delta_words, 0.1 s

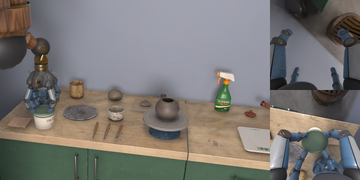R -389 651 1343, 0 100 0, -74 0 67, 83, tips 0 -51 177, 54 -1 178, 0 52 178, -53 -1 178. L -938 602 1212, 0 100 0, 99 0 -12, 195, tips 0 110 179, 110 0 179, 0 -110 179, -110 0 179. Camera 753, 2 38 93, 100 -6 0

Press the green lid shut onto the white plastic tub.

R up 7 tipaway 0 close 15t500518494i470500489m501472490r529502490 L near 1 tipaway 0
